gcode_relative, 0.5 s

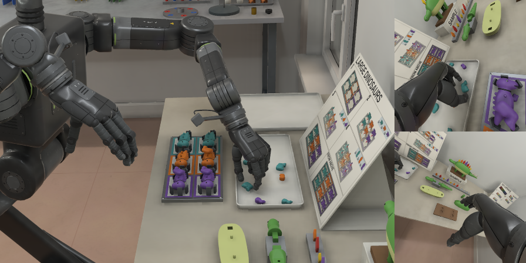R 357 -398 312, 0 0 -100, 100 0 0, 96, tips 15 -12 123, 21 106 124, 4 106 125, -13 107 122, -28 104 102. L 551 4 24, 0 0 -100, -81 59 0, 23, tips 15 -20 124, 15 -73 125, 6 -44 74, -9 -40 66, -21 -39 60. Base. Camera 779 -1266 827, -24 86 -46, 97 25 -4

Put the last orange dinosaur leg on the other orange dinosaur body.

T2 G91 G1 X-0.5 Y0.4 Z-3.6 A0.0 B0.0 C0.0 S12.2
T2 M100 (thumb) 0.0 -6.0 0.1
T2 M100 (index) -0.8 5.7 0.1
